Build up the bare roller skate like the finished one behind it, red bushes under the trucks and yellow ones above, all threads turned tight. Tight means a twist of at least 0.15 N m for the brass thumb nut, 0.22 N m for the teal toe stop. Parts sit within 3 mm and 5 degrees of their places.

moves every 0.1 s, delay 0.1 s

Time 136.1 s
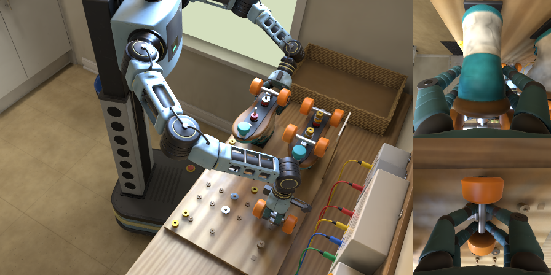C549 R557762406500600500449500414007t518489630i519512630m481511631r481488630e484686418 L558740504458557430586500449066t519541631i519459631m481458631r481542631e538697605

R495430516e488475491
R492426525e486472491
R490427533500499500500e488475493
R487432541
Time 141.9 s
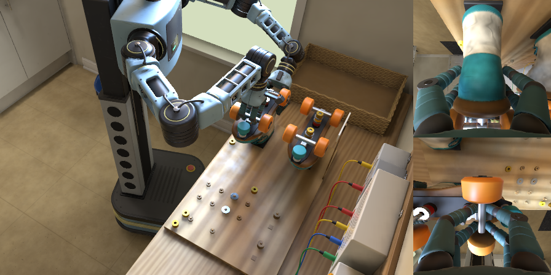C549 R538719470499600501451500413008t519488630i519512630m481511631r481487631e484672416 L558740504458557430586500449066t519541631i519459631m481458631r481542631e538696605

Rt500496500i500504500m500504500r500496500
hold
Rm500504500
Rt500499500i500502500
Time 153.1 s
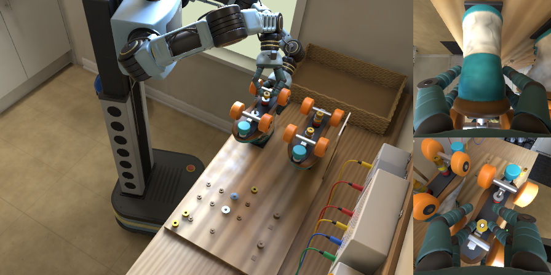C549 R553714492499574433400499501030t519477631i519523631m481517633r481482633e513640473 L558740504458557430586500449066t519541631i519459631m481458631r481542631e538696605

hold
hold
Rr500505499
hold
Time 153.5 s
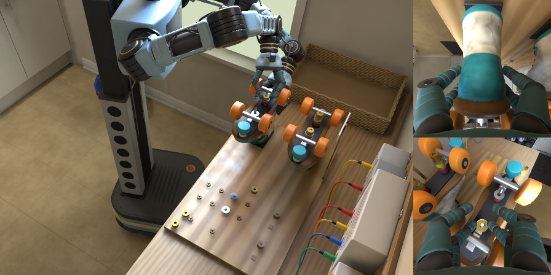C549 R553715492499574433400500501030t519477631i519523631m481517633r481483633e513641473 L558740504458557430586500449066t519541631i519459631m481458631r481542631e538696605

Li501543487m501543487r501457488
Li501543487m501543487r501457488
Rm500497499r500503499 Li501543487m501543487r501457488
Rm500501500r500501500 Li501543487m501543487r501457488
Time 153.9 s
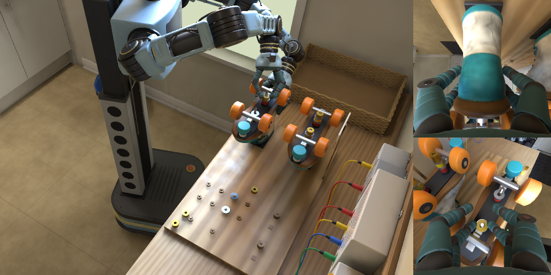C549 R553715492500574433400500501030t519477631i519523631m481516633r481482634e513641473 L558740504458557430586500449066t519541631i519459631m481458631r481542631e538696605

Rt500498500i500502500m500502500r500498500 Li501543487m501543487r501457488
Rt500501500i500499500m500502500r500498500 Li501543487m501543487r501457488
Rt500502500i500498500 Li501543487m501543487r501457488
R499500499 Li501543487m501543487r501457488
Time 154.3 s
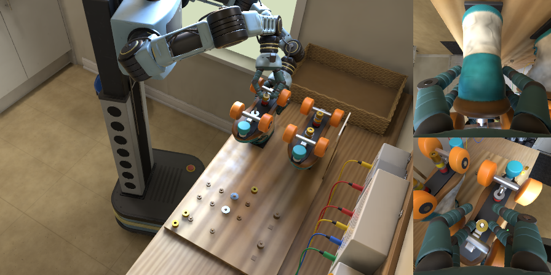C549 R553715492499574433400500501031t519477631i519524631m481518633r481481634e513641473 L558740504458557430586500449066t519541631i519459631m481458631r481542631e538696605

Rr500499500 Li501543487m501543487r501457488
Li501543487m501543487r501457488
R499497500 Li501543487m501543487r501457488
R499493500r500498500 Li501543487m501543487r501457488
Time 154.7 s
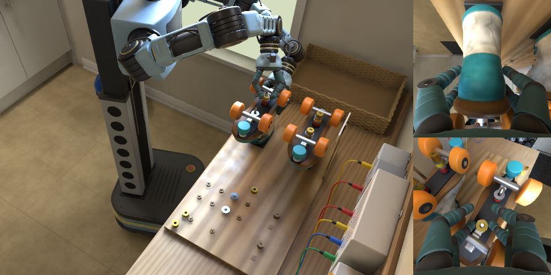C549 R553715492499574433400500501027t519479631i519522631m481519633r481480633e513641473 L558740504458557430586500449066t519541631i519459631m481458631r481542631e538696605

R498483499500502500500 Li501543487m501543487r501457488
R496468496500504500500m500503499r500497499 Li501543487m501543487r501457488
R488460487501509499500m500506498r500495498 Li501543487m501543487r501457488
R475461472501515500500t500499500m500504498r500498498 Li501543487m501543487r501457488
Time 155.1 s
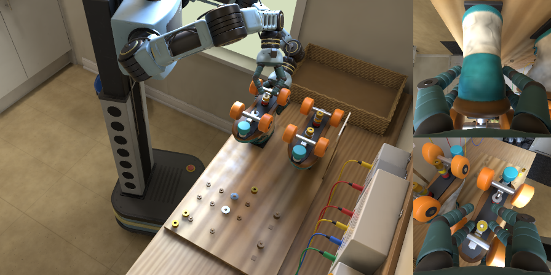C549 R552711492498574433400500502027t519479631i519522631m481519633r481479633e512639472 L558740504458557430586500449066t519541631i519459631m481458631r481542631e538696605

R464473457501521500500 Li501543487m501543487r501457488
R456488447501526500500m500500499r500501499 Li501543487m501543487r501457488
R454502444502529500500e476493450 Li501543487m501543487r501457488
R453511445502532500500m500499500r500501500 Li501543487m501543487r501457488
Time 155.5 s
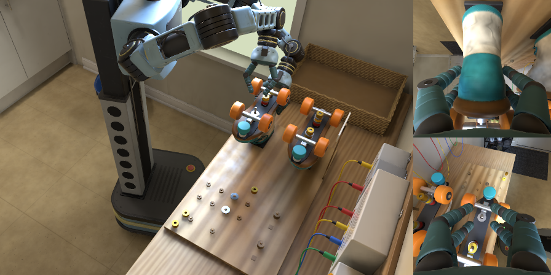C549 R542701480485575436403500523028t519478631i519522631m481523631r481477631e505632460 L558740504458557430586500449066t519541631i519459631m481458631r481542631e538696605

R454517447502534500500 Li501543487m501543487r501457488
R455521448501536500500 Li501543487m501543487r501457488
R456525449501537499500 Li501543487m501543487r501457488
R457527449501537499500e467522448 Li501543487m501543487r501457488
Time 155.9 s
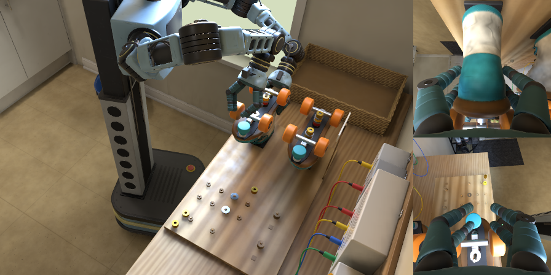C549 R527705462464577448418500557028t519478631i519522631m481522631r481477631e496632442 L558740504458557430586500449066t519541631i519459631m481458631r481542631e538696605

R457529450501537499500e461535443 Li501543487m501543487r501457488
R458531451501537499500e455550441 Li501543487m501543487r501457488
R458534452501537499500e448560445 Li501543487m501543487r501457488
R459537453500537498500e442565454 Li501543487m501543487r501457488
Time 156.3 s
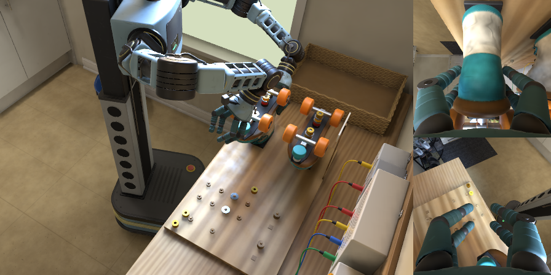C549 R511716444446579472454499589028t519478631i519522631m481522631r481478631e483642423 L558740504458557430586500449066t519541631i519459631m481458631r481542631e538696605

R459539454499536498500e437564465 Li501543487m501543487r501457488
R459542455499535498500e438559477 Li501543487m501543487r501457488
R459545456499533499500e441549487 Li501543487m501543487r501457488
R461548457499531499500 Li501543487m501543487r501457488
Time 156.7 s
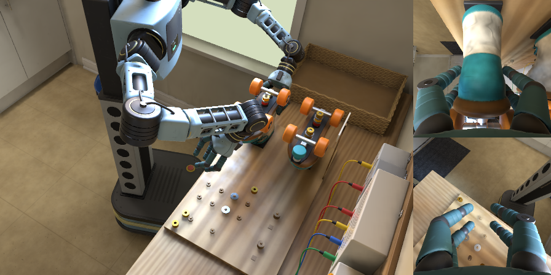C549 R498729429441581497494499600028t519478631i519522631m481522631r481478631e462664410 L558740504458557430586500449066t519541631i519459631m481458631r481542631e538696605

R464551462498528499500 Li501543487m501543487r501457488
R470553467498525499500 Li501543487m501543487r501457488
R477550476498519499500 Li501543487m501543487r501457488
R485542485498514499500 Li501543487m501543487r501457488
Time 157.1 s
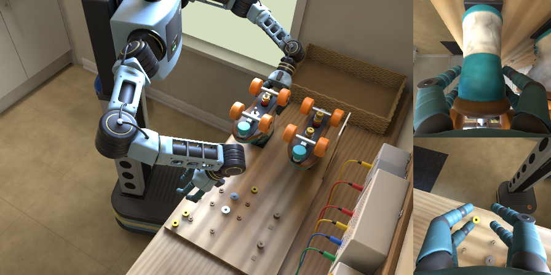C549 R488744418444581514523499597028t519478631i519522631m481522631r481478631e446675409 L558740504458557430586500449066t519541631i519459631m481458631r481542631e538697605

R492529493498508499500 Li501543487m501543487r501457488
R496515497 Li501543487m501543487r501457488
Li501543487m501543487r501457488
Li501543487m501543487r501457488
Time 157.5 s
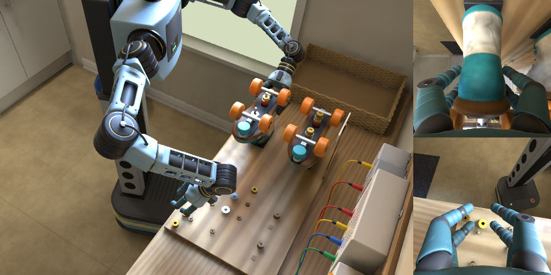C549 R484756414446582520536500593028t519478631i519522631m481522631r481478631e446676409 L558740504458557430586500449066t519541631i519459631m481458631r481542631e538697605

Li501543487m501543487r501457488
Li501543487m501543487r501457488
Li501543487m501543487r501457488
Li501543487m501543487r501457488
Li501543487m501543487r501457488
Li501543487m501543487r501457488
Li501543487m501543487r501457488
Li501543487m501543487r501457488
Li501543487m501543487r501457488
Li501543487m501543487r501457488
R499499502 Li501543487m501543487r501457488
R499499503 Li501543487m501543487r501457488
Li501543487m501543487r501457488
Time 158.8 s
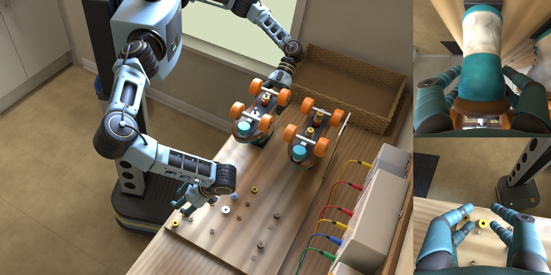C549 R484756414446582520536501593028t519478631i519522631m481522631r481478631e446676409 L558740504458557430586500449066t519541631i519459631m481458631r481542631e538697605

Li501543487m501543487r501457488
Li501543487m501543487r501457488
Li501543487m501543487r501457488
Li501543487m501543487r501457488
R500501501t500499501i500501501m500501500r500499500 Li501543487m501543487r501457488
R500510501 Li501543487m501543487r501457488
R500520501501500500500t500499500i500501500 Li501543487m501543487r501457488
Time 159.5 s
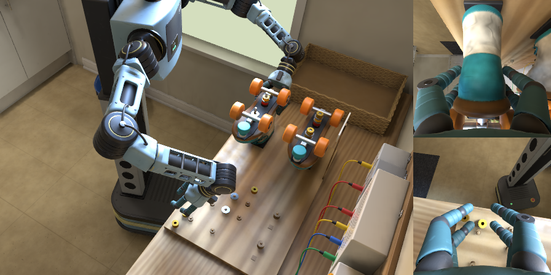C549 R484756414446582520536501593028t519478631i519522631m481522631r481478631e446676409 L558740504458557430586500449066t519541631i519459631m481458631r481542631e538697605

R499527502 Li501543487m501543487r501457488
R499527502e518501501 Li501543487m501543487r501457488
R499522501e513503501 Li501543487m501543487r501457488
R499516501e509505501 Li501543487m501543487r501457488
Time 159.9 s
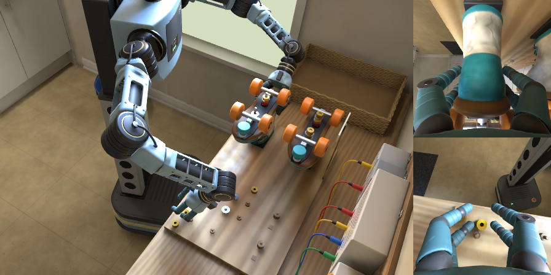C549 R484765414446581521536500593030t519477631i519523631m481523631r481477631e451675409 L558740504458557430586500449066t519541631i519459631m481458631r481542631e538697605

R499509501 Li501543487m501543487r501457488
Li501543487m501543487r501457488
Li501543487m501543487r501457488
R500499501 Li501543487m501543487r501457488
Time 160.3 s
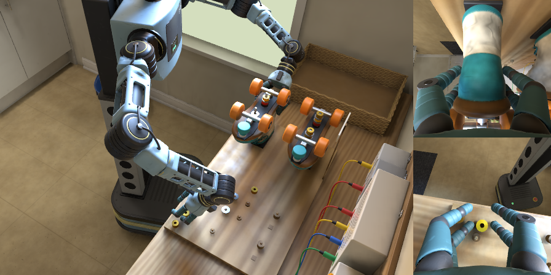C549 R484769414446582521536500593030t519477631i519523631m481523631r481477631e453677409 L558740504458557430586500449066t519541631i519459631m481458631r481542631e538697605

Li501543487m501543487r501457488
Li501543487m501543487r501457488
Rm500497501r500503501 Li501543487m501543487r501457488
Li501543487m501543487r501457488
Rm500497501r500503501 Li501543487m501543487r501457488
Rm500496501r500504501 Li501543487m501543487r501457488
Rm500496500r500504500 Li501543487m501543487r501457488
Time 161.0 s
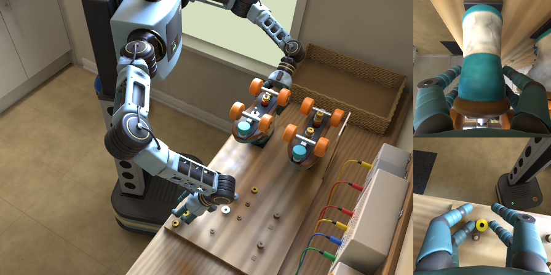C549 R484769414446582521536500593030t519477631i519523631m481521632r481479632e453676409 L558740504458557430586500449066t519541631i519459631m481458631r481542631e538697605

Rm500495500r500505500 Li501543487m501543487r501457488
Rm500495499r500506499 Li501543487m501543487r501457488
Rm500495499 Li501543487m501543487r501457488
Rm500494499 Li501543487m501543487r501457488
Li501543487m501543487r501457488
Li501543487m501543487r501457488
Li501543487m501543487r501457488
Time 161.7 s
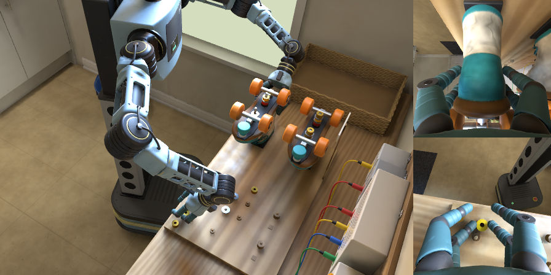C549 R484769414446582521536500593030t519477631i519523631m481518633r481482633e453676409 L558740504458557430586500449066t519541631i519459631m481458631r481542631e538697605

Li501543487m501543487r501457488
Li501543487m501543487r501457488
R499499501 Li501543487m501543487r501457488
R499495501 Li501543487m501543487r501457488
R499489501 Li501543487m501543487r501457488
R501474503500498500500 Li501543487m501543487r501457488
R503459505500494500500 Li501543487m501543487r501457488
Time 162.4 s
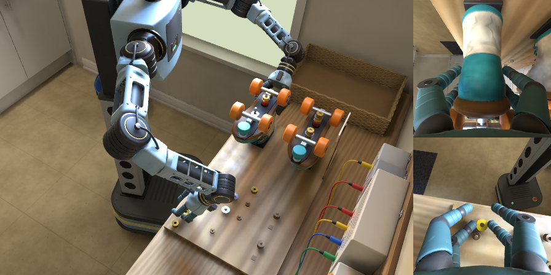C549 R484767414446582521536500593030t519477631i519523631m481518633r481482633e452676409 L558740504458557430586500449066t519541631i519459631m481458631r481542631e538697605

R510444513500488500500 Li501543487m501543487r501457488
R517437521500482500500 Li501543487m501543487r501457488
R525436530500477501500 Li501543487m501543487r501457488
R530439536500474501500 Li501543487m501543487r501457488
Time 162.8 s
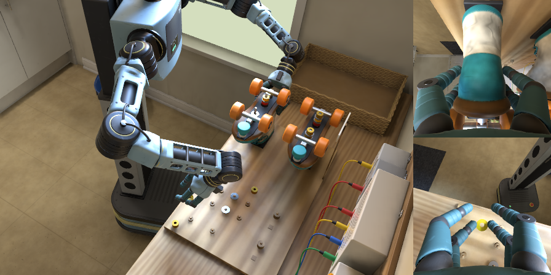C549 R488749418445583513522500598030t519477631i519523631m481517633r481482633e447675409 L558740504458557430586500449066t519541631i519459631m481458631r481542631e538697605

R534444540500471501500 Li501543487m501543487r501457488
R536447542500469501500 Li501543487m501543487r501457488
R537451544501468501500 Li501543487m501543487r501457488
R538453546501467501500e560475514 Li501543487m501543487r501457488
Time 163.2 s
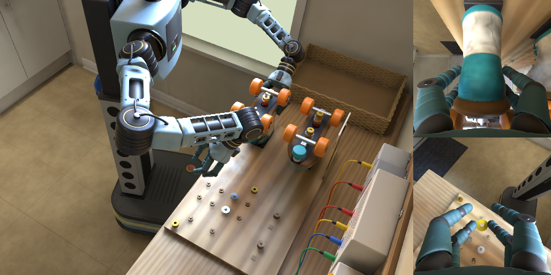C549 R500730430444582493488500599030t519477631i519523631m481517633r481482633e458671409 L558740504458557430586500449066t519541631i519459631m481458631r481542631e538697605

R539457547501467501500e562468521 Li501543487m501543487r501457488
R540459549500467500500e561462528 Li501543487m501543487r501457488
R541461550500468500500e558454537 Li501543487m501543487r501457488
R542463551500469500500e554446548 Li501543487m501543487r501457488
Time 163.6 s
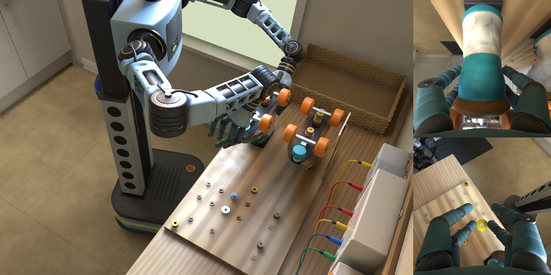C549 R512717443449582475456500590030t519477631i519523631m481517633r481482633e478661414 L558740504458557430586500449066t519541631i519459631m481458631r481542631e538697605

R543465551500470500500e548443557 Li501543487m501543487r501457488
R544469552500472500500e541448563 Li501543487m501543487r501457488
R545477553501475500500e538465563 Li501543487m501543487r501457488
R543487551501479500500e535483557 Li501543487m501543487r501457488
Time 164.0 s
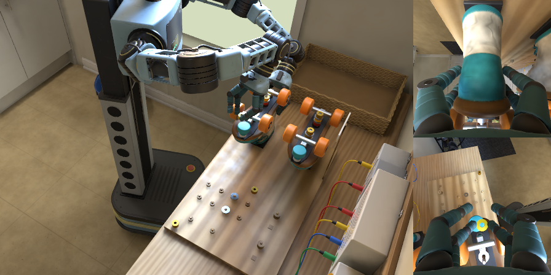C549 R529704462462582457425500566030t519477631i519523631m481517633r481482633e494643431 L558740504458557430586500449066t519541631i519459631m481458631r481542631e538696605

R533501539501484500500 Li501543487m501543487r501457488
R520513525501489499500 Li501543487m501543487r501457488
R509516511 Li501543487m501543487r501457488
R503513504 Li501543487m501543487r501457488
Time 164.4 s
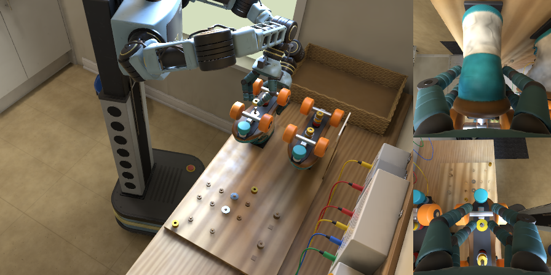C549 R540705474470582451414499552030t519477631i519523631m481517633r481482633e504640447 L558740504458557430586500449066t519541631i519459631m481458631r481542631e538697605

Li501543487m501543487r501457488
Li501543487m501543487r501457488
Li501543487m501543487r501457488
Li501543487m501543487r501457488
Li501543487m501543487r501457488
Li501543487m501543487r501457488
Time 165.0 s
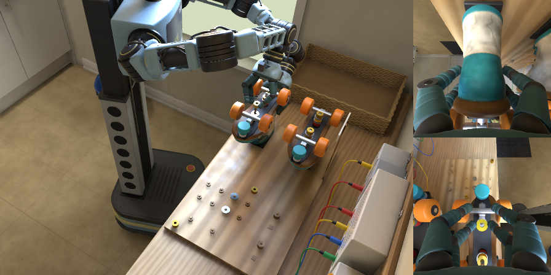C549 R541707474471582451414500551030t519477631i519523631m481517633r481482633e506641448 L558740504458557430586500449066t519541631i519459631m481458631r481542631e538697605

Li501543487m501543487r501457488
Li501543487m501543487r501457488
Li501543487m501543487r501457488
Li501543487m501543487r501457488
Li501543487m501543487r501457488
Li501543487m501543487r501457488
Li501543487m501543487r501457488
Li501543487m501543487r501457488
Li501543487m501543487r501457488
R498500500 Li501543487m501543487r501457488
R498500499 Li501543487m501543487r501457488
Li501543487m501543487r501457488
Li501543487m501543487r501457488
Li501543487m501543487r501457488
Li501543487m501543487r501457488
Li501543487m501543487r501457488
Li501543487m501543487r501457488
R498501500 Li501543487m501543487r501457488
R498503499 Li501543487m501543487r501457488
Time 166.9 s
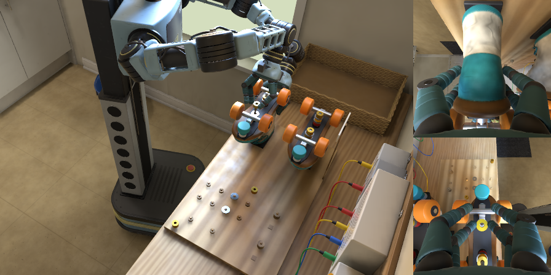C549 R540707474471582451414500551030t519477631i519523631m481517633r481482633e506641448 L558740504458557430586500449066t519541631i519459631m481458631r481542631e538697605

R498504499 Li501543487m501543487r501457488
R498505500 Li501543487m501543487r501457488
R498505500 Li501543487m501543487r501457488
R498505500 Li501543487m501543487r501457488
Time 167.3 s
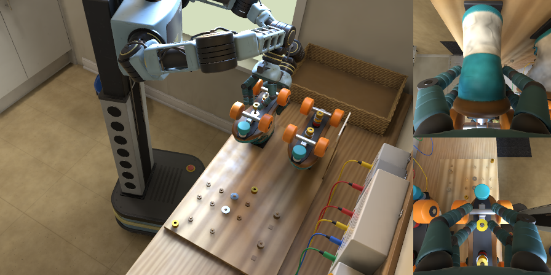C549 R540709474471582451414500551030t519477631i519523631m481517633r481482633e506642447 L558740504458557430586500449066t519541631i519459631m481458631r481542631e538697605

R499503500 Li501543487m501543487r501457488
Li501543487m501543487r501457488
Li501543487m501543487r501457488
Li501543487m501543487r501457488
